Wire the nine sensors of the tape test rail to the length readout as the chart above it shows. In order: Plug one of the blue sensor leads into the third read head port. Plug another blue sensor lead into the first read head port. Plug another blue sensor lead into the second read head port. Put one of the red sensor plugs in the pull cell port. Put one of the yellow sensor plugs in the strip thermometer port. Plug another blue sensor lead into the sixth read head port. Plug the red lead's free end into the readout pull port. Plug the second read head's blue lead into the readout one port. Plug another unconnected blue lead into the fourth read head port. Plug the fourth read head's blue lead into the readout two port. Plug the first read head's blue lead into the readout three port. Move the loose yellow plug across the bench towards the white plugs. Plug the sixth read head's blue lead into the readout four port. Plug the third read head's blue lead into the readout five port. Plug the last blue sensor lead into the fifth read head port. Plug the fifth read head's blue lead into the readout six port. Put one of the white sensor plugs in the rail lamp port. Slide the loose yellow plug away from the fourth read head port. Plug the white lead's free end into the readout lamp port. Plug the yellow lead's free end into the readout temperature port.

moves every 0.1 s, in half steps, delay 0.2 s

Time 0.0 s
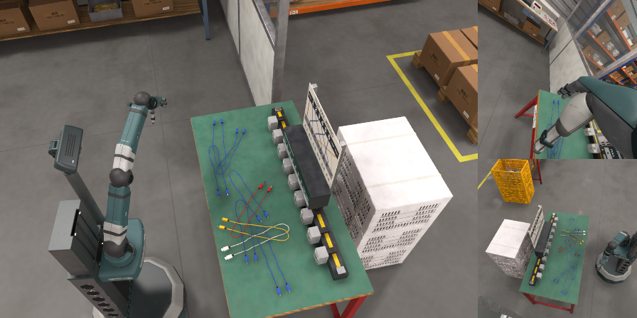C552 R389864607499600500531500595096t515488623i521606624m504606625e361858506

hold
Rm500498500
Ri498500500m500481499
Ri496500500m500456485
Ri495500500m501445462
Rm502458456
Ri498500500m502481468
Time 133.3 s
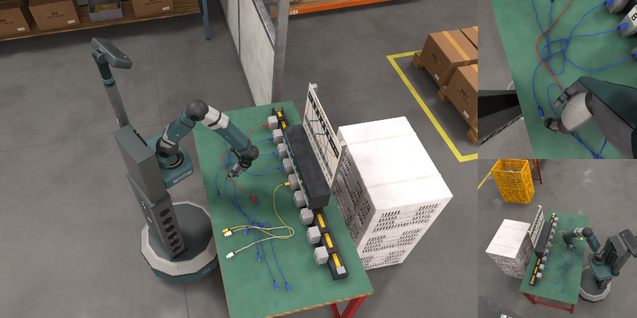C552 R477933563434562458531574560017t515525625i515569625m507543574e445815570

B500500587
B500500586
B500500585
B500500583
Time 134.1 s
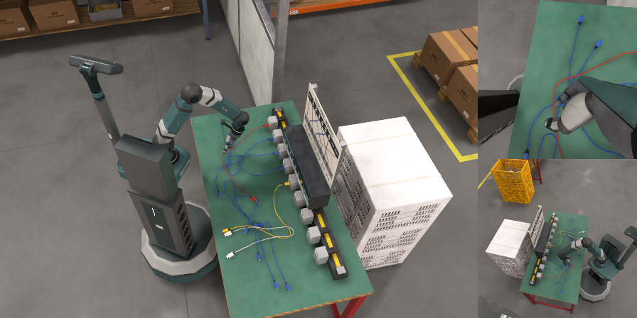C552 R468933603460562433501574567017t515525625i515569625m507543574e435815596

B500500564
B500500559
B500500554
B500500548
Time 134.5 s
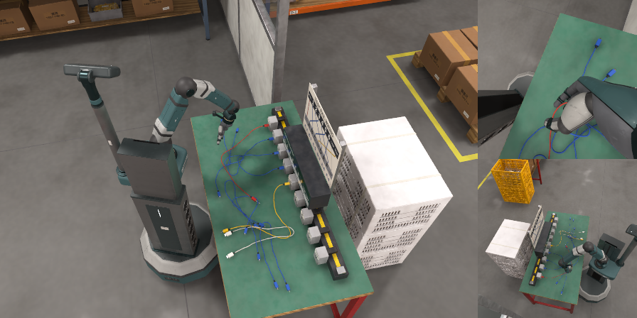C552 R457933620475562425486574566017t515525625i515569625m507543574e427815604

B500500541
R501500499 B500500535
B500500528
B500500521
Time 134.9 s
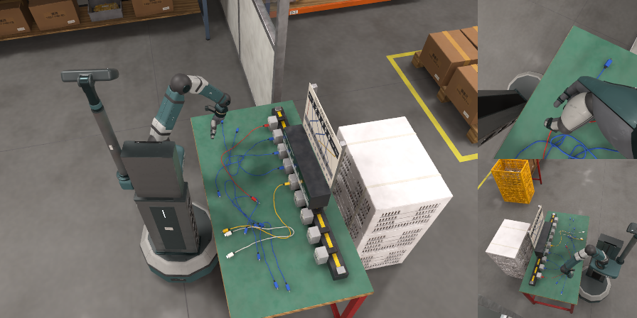C552 R450933627484562423479574564017t515525625i515569625m507543574e422815609

B500500514
R501500499500502500500 B500500507
B497500502
B490500499
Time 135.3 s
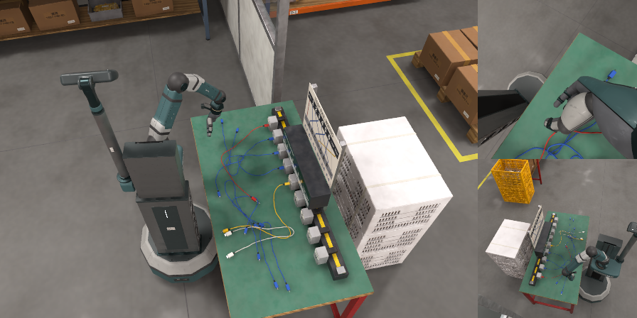C552 R446933631488562422475574563017t515525625i515569625m507543574e420815610

B481500499
B471500499
B462500500
B455500500
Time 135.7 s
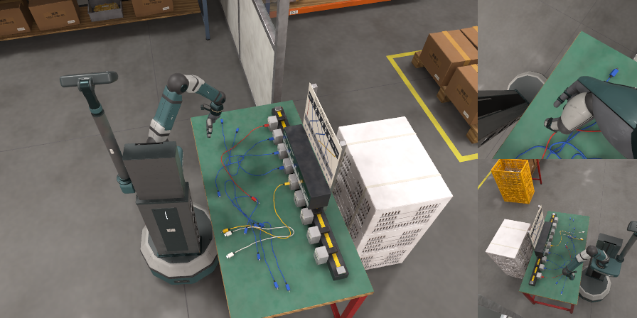C552 R446933625488562422476574563017t515525625i515569625m507543574e420815603

B448500499
B441500499
B436500499
B432500500
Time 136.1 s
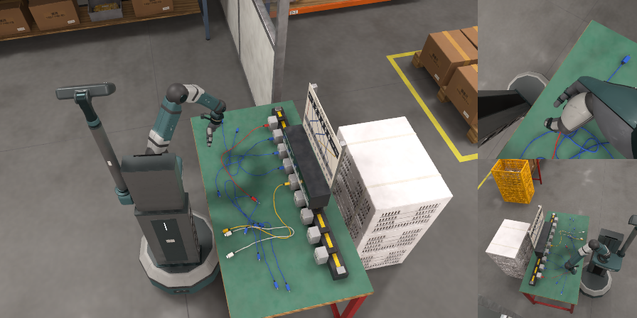C552 R447933605488562422476574563017t515525625i515569625m507543574e421815581

B430500500
B428500500
B428500499
B429500499
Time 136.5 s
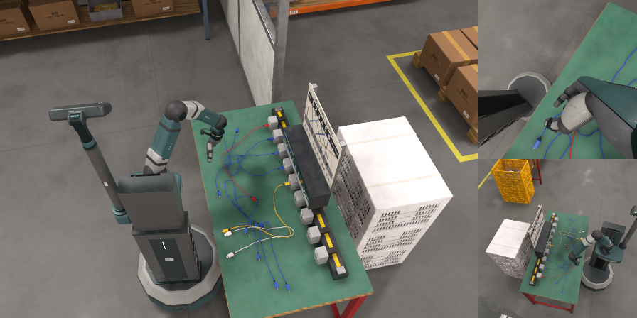C552 R449933576488562422476574563017t515525625i515569625m507543574e423815552

B431500499
B435500499
B440500499
B446500500
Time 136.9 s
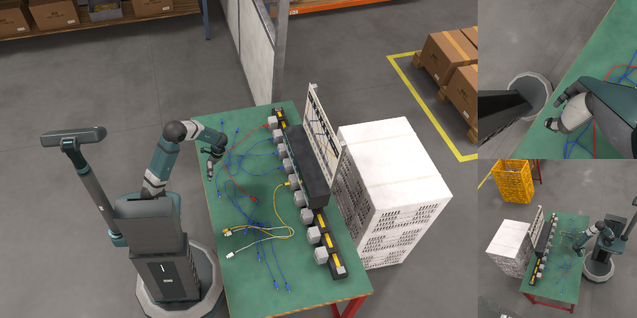C552 R450933547488562422476574563017t515525625i515569625m507543574e424815523

B453500500
B461500500
B469500500
B479500500
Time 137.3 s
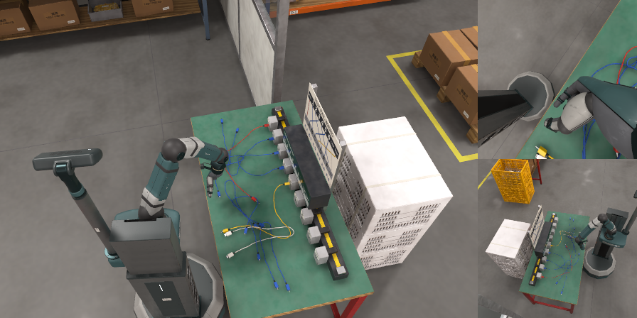C552 R451932525487562423476574563017t515525625i515569625m507543574e425815503

B488500500
hold
hold
hold
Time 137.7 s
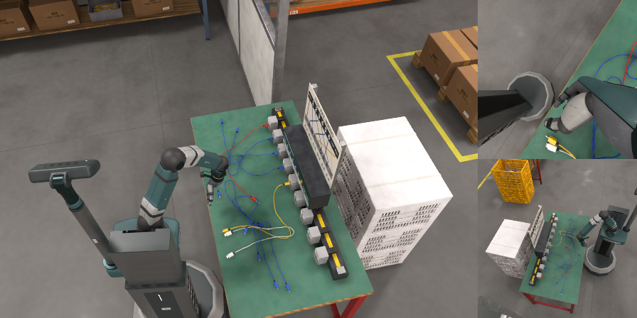C552 R452932517487562423476574563017t515525625i515569625m507543574e425815496

hold
hold
R523504492501488510500
R548508484501476521500
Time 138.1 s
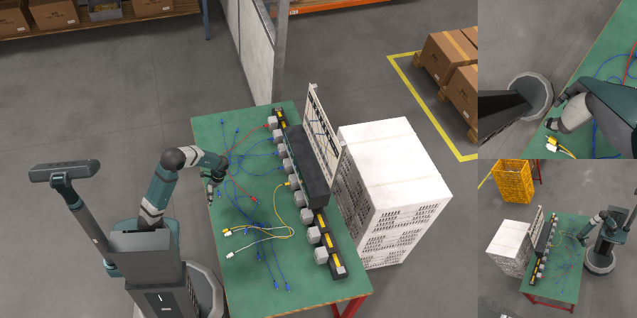C552 R452933517487562422476574563017t515525625i515569625m507543574e425815497

R575510478502464534500
R590510472506456544500
R595512469513452548500
R594512471517454550500
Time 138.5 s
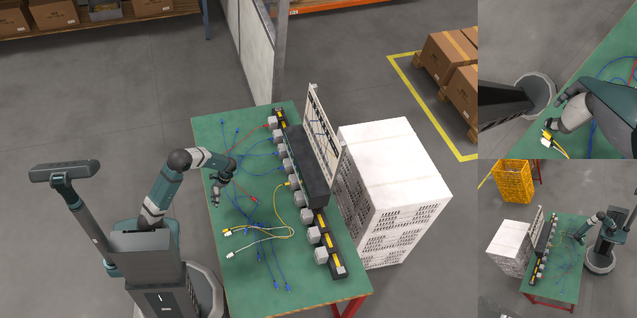C552 R466934512492561421446564555017t515525625i515569625m507543574e438824499

R591510474522458549500
R590510475526460550500
R590516475530462549500
R585526476532468547500
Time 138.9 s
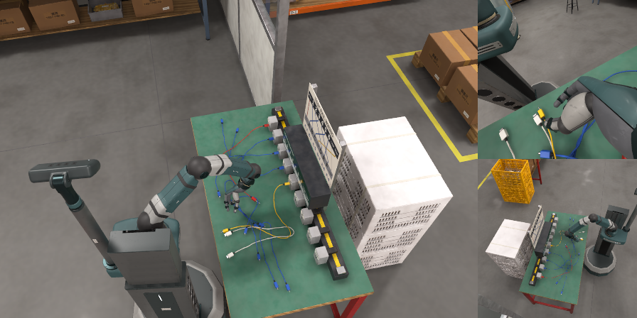C552 R484936506492569428416535542017t515525625i515569625m507543574e455841499

R558546486523478533500
R527564496512488516500
R506558506
R498538507500498500500
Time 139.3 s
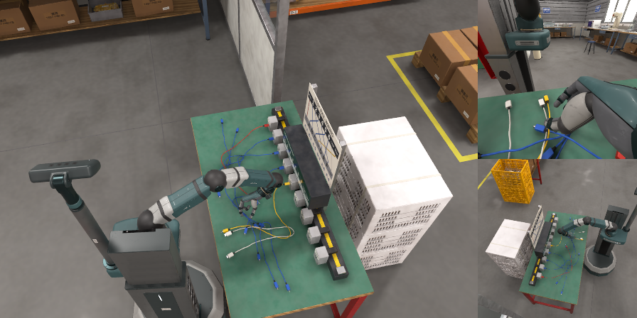C552 R500946502483578440404500527017t515525625i515569625m507543574e467861497

R500520506
R500512503
hold
hold
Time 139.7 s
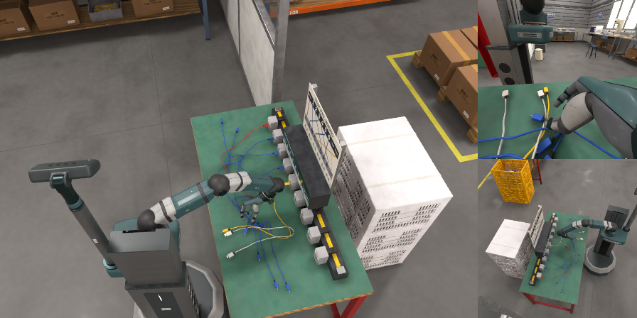C552 R500952503483578440404500527017t515525625i515569625m507543574e468866498

hold
R496506484500502500500
R491512467501506499500
R490520457503508500500
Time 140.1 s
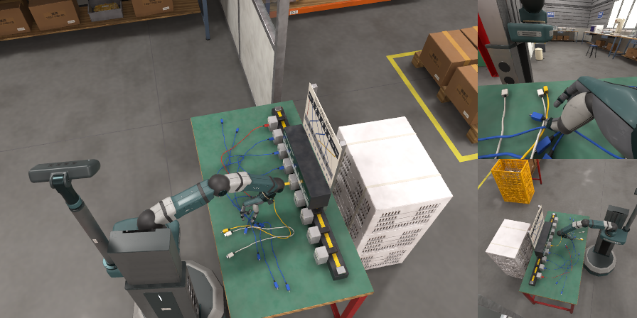C552 R500952502483578440404500527017t515525625i515569625m507543574e468866498

R492524460503506500500
R495528474503504500500
R497528489
R497524497
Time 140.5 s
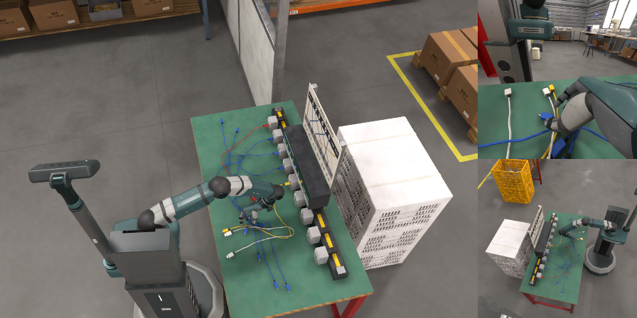C552 R498957494481579442405500531017t515525625i515569625m507543574e470864493

R500516500
R500510500
R500506500
R500504500
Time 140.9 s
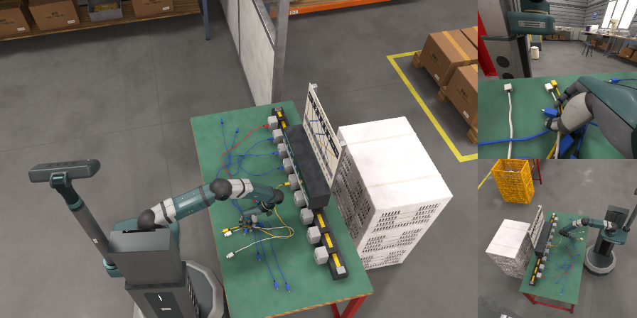C552 R498961494480580443405500532017t515525625i515569625m507543574e470867493

hold
hold
Rt499506500i500495500
hold
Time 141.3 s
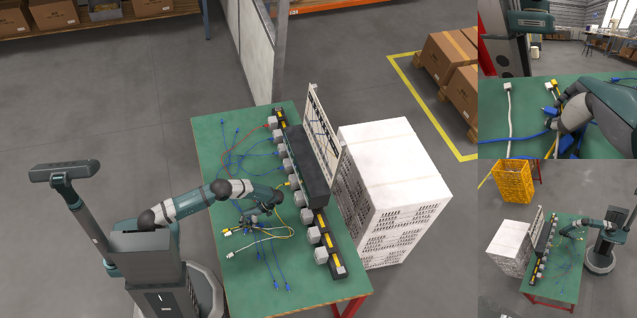C552 R498961494481580443405500532017t516525625i515569625m507543574e470867493

Rt499506500i500495500
Rt498506500i500494500
Rt498506500i500494500
Rt498506500i500494500
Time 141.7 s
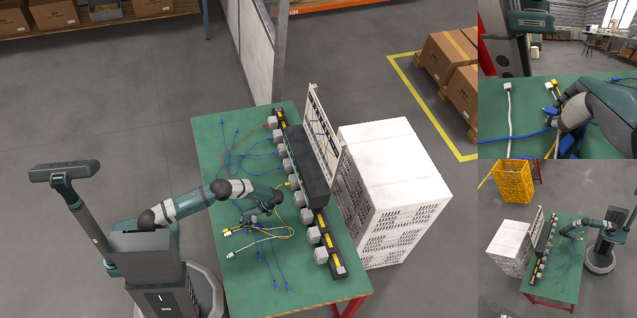C552 R498961494481580443405500532009t517530625i516564626m507543574e470867493

Rt498507499i500493499
Rt498505499i500498499
R500504500t500514495i503485495m500500499
Rt501526489i505474489m500500497
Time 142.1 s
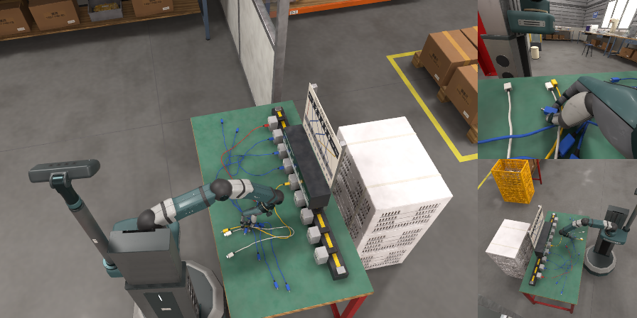C552 R498961494480580443405500532003t517534625i515560626m507543574e470867493

Rt503534483i507466483
Rm500500497
Rm500500497
Rm500500497
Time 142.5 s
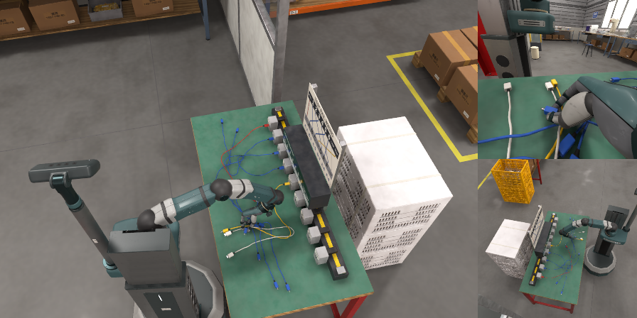C552 R498961494480580443405499532000t517537624i516559626m507543571e470867493

Rm500500497
hold
Rm500500497
R500488500
R500460500
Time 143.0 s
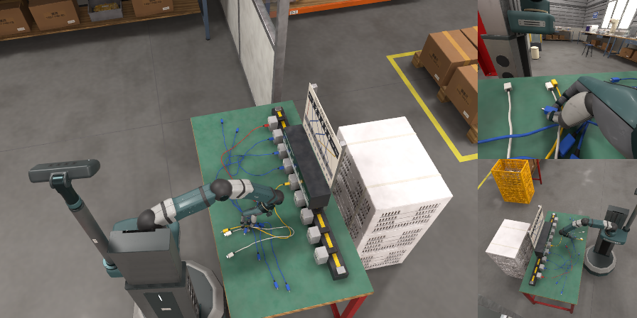C552 R498961494480580443405499532000t517537624i516559626m507544567e470867493

R503428500494506494500t502530486i506469485m500500497
R510406499485518484500t501523491i505475490
R519410493475530477500t500517494i503481493
R524434491469542471500t500520492i504477491m500501499
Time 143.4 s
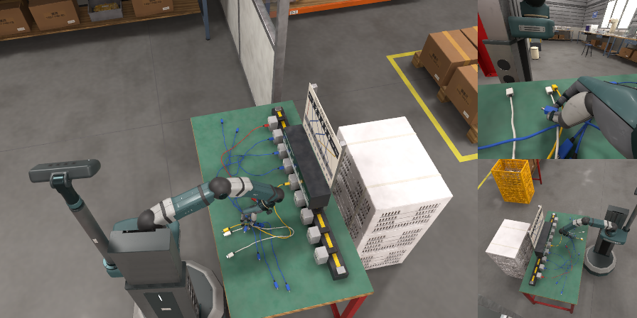C552 R499948493482578440407506537000t517537624i515560626m507544564e468857492

R527460491467548468500t501524490i505475489
R527478491465552467500t502527488i505471487
R529486489467554468500t504530486i504468484
R527490488470554468500t505533484i507466482
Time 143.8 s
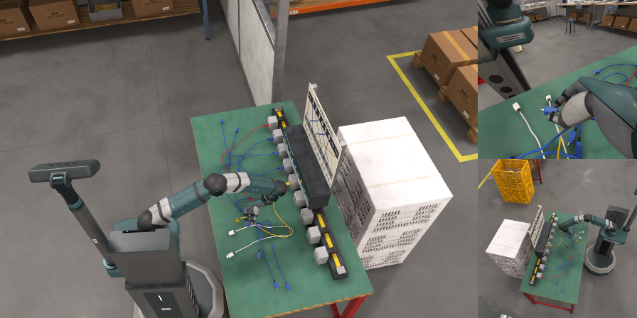C552 R504938491477567430429537560000t515537624i516559626m507545563e466850488

R527492488471556470500t504530486i506468484
R526494486472558471500t503525489i505473487
R526496486475558471500t502519493i504479492m500501499
R524498485477560473500t502516494i503482493
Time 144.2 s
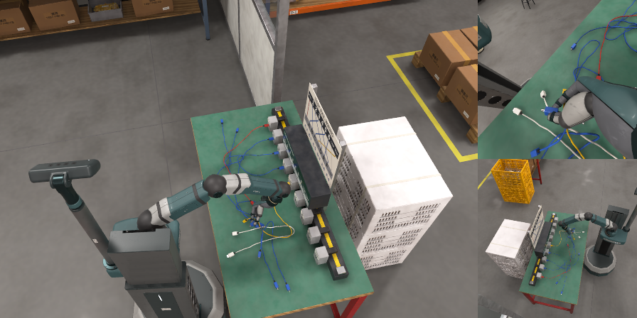C552 R509936489463560429462560570000t515537624i516559626m507545563e466848484

R524496485479560473500t502519493i502479492
R526496484481562474500t503518494i501480492
R526496484481564474500t503519493i503479492m500500501
R523498483484564474500t504523491i505475490
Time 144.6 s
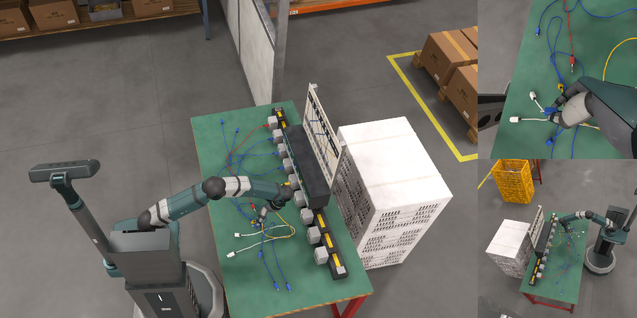C552 R513935487446558439507575566001t514537624i515560626m507546562e465845480

R523498483485564476500t504526489i505472488
R522496482488564476500t504523491i505475490
R522498482489564477500t504526489i505472487
R520498483492564477500t504523491i505475489
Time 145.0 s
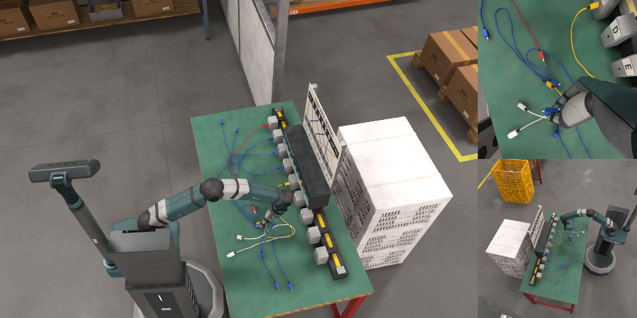C552 R518935484433563462547577544001t514537624i516559626m507546562e463840475

R520498483493566479500t504526489i505472487
R519496482495566477500t505530487i506469485
R519496482498566477500t505532485i507467483
R519498482499566479500t505534484i506465482
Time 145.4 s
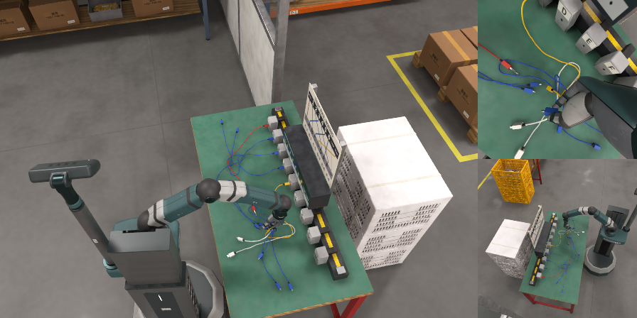C552 R523935482432573491572569510001t514537624i516559626m507546563e459835471

R519498482500568477500
R519500482503568477500
R516500482506566477500
R516502482509566478500
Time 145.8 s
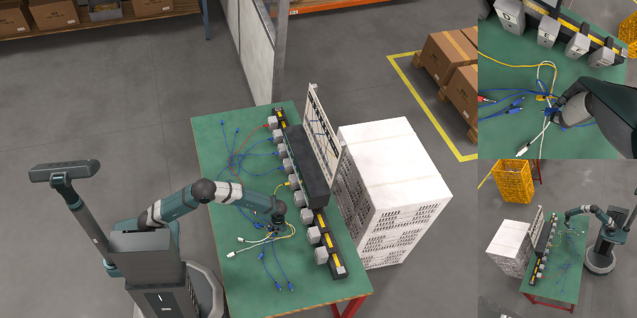C552 R528935479451583524577555468000t513537624i516559626m507546563e455829468

R517502483510566476500
R519504485512564478500
R520506483515564478500
R522510482517564478500
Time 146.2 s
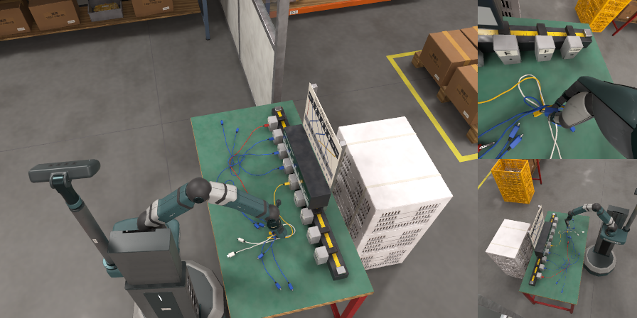C552 R533936477482586548563547438000t513537624i516559626m507546563e451825466

R524512485520564478500
R529516486523562475500
R537526489526560475500
R550538491529560475500
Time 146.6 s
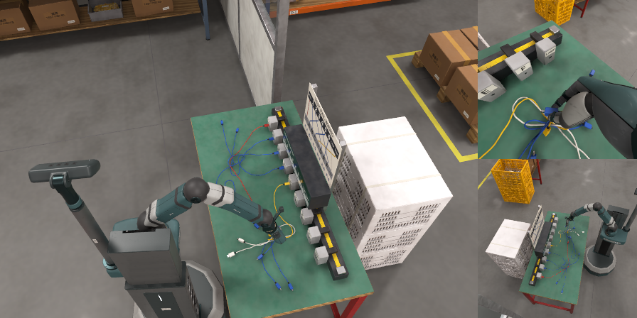C552 R540938474521578559537550422000t513537624i516559626m507546563e450824465

R562552496527552479500
R574564502522536485500
R569564506513520490500
R552548505
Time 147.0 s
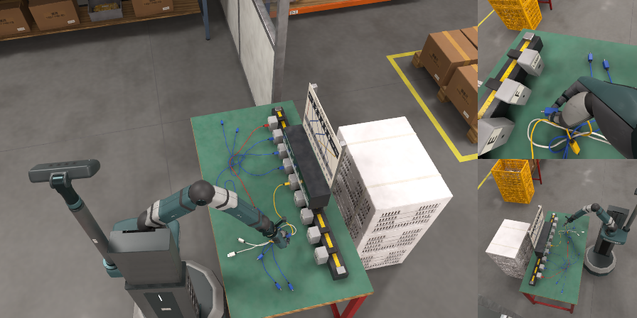C552 R554948474553561559516561423000t513537624i516559626m507546563e459834466

R532530502
R518516502
R511510500t506531485i506467483
R506504500t504524490i504474488m500500499
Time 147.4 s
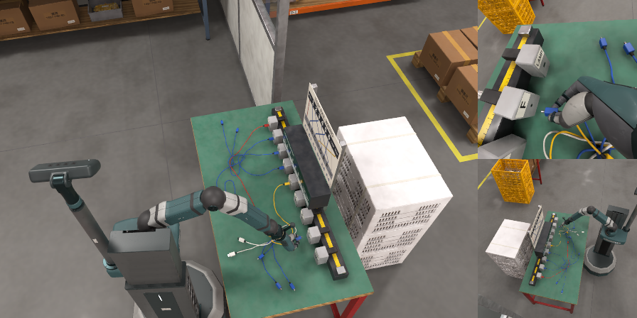C552 R562955476555559559515563424000t513537624i516559626m507546563e466843466

R501502499t503517494i502481493
Ri503481493
hold
Rm500500501
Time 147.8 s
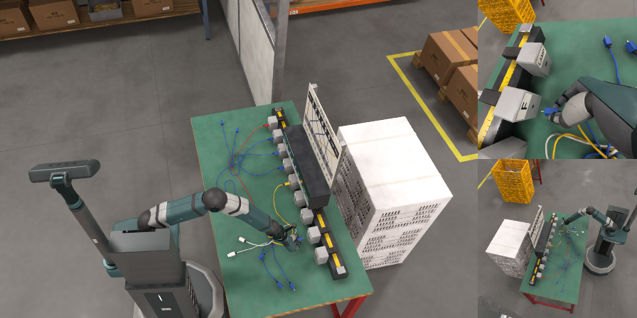C552 R563956476555559559515563424001t514536625i515559626m507546562e466844466

hold
hold
hold
hold
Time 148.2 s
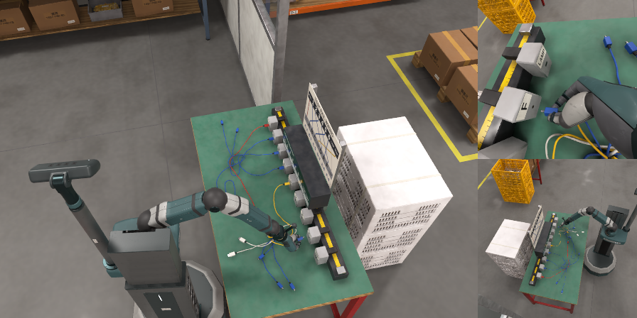C552 R563956476555559559515563424001t514536625i516559626m507546562e466844466

hold
hold
hold
hold
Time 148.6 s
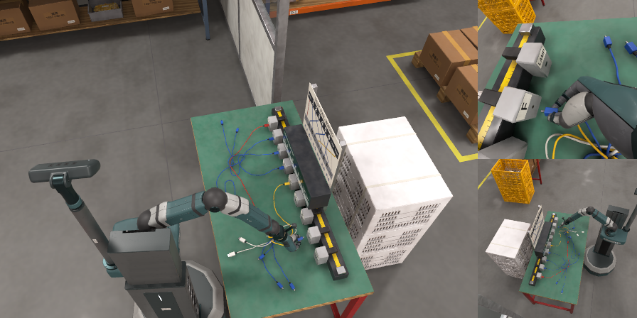C552 R563956476555559559515563424001t514536625i516559626m507546563e466844466

hold
hold
hold
hold
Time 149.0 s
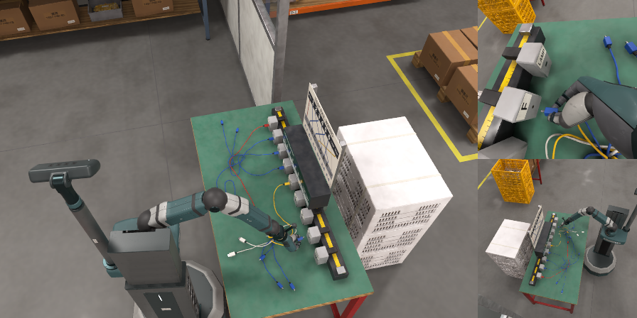C552 R563956476555559559515563424001t514536625i516559626m507546563e466844466

hold
hold
hold
hold
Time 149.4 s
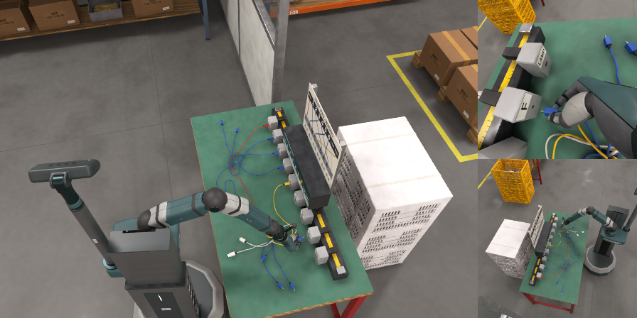C552 R563956476555559559515563424001t514536625i516559626m507546563e466844466

hold
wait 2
R504500502504506502500
R507500502507510504500
R511498503510514507500t501518494
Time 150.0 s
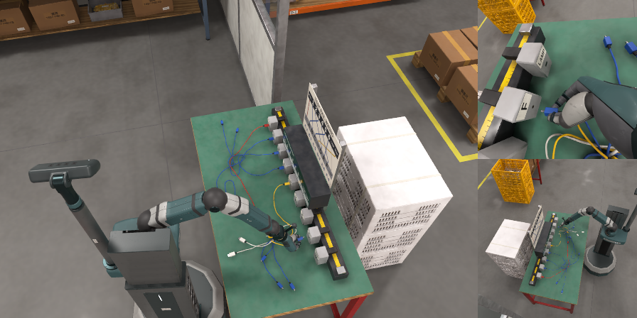C552 R563956476556558559514564424001t514536625i516559626m507546563e466844466

R513496502510514507500
R510498502507512507500
R507498502504508504500
R504498502503504503500
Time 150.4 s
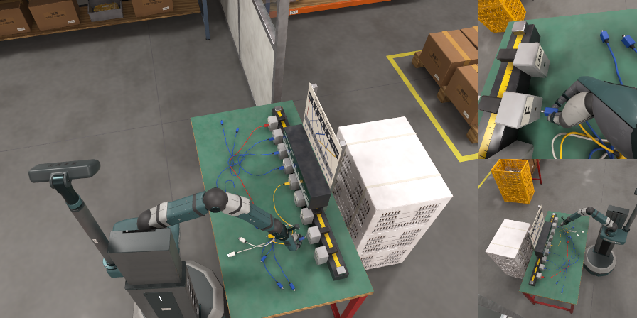C552 R565955476559558557503568427001t513536625i516559626m507546563e467846467

hold
hold
hold
hold
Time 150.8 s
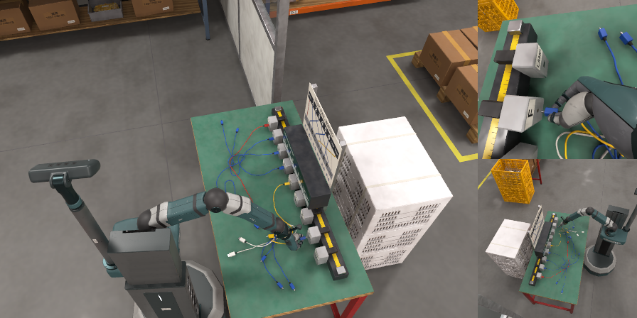C552 R566955476559558556501569428001t513536625i516559626m507546563e467846467

hold
hold
hold
hold
hold
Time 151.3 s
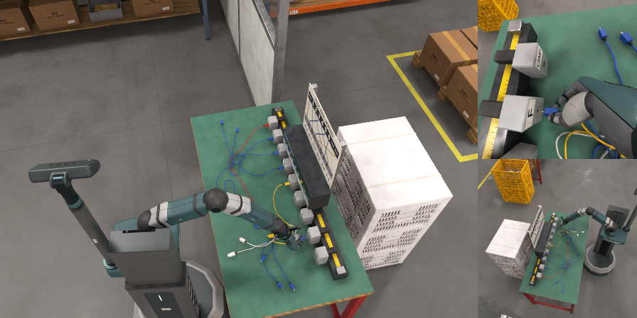C552 R566955476559558556501569428001t513536625i516559626m507546563e467846467

R510500502501502504500
R517498503503504506500
R518498505503504506500
R513496505
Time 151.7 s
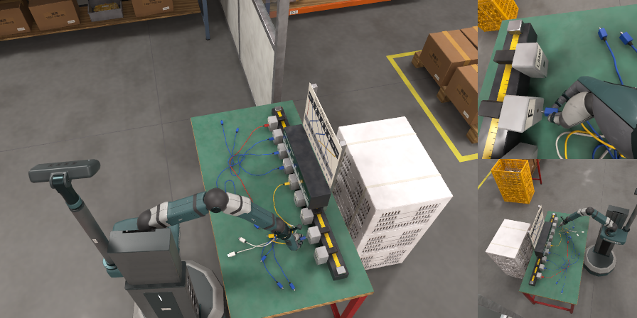C552 R568955477558559556498570428001t513536625i516559626m507546563e468848467

Rt503520493i503479492
Rt504523491i504476490
Rt505526490i505473488
Rt505529488i506470486
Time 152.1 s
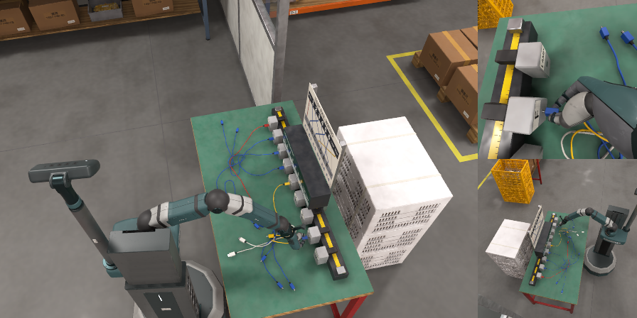C552 R569955477558560556496570429001t512537625i516559626m507546563e468848467

Rt506531485i507467483
Rt506534483i507464481
Rt507535482i508463480
R506500503t507536481i508462478
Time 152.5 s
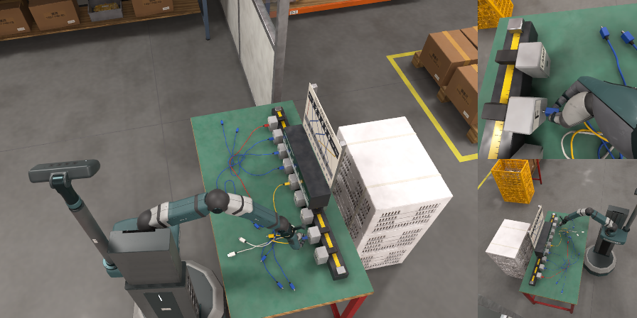C552 R569955477558559556496570429000t512537624i515559626m507546563e468848467

R510498504i508461478
R514498506
R515496507500498497500
R517496509
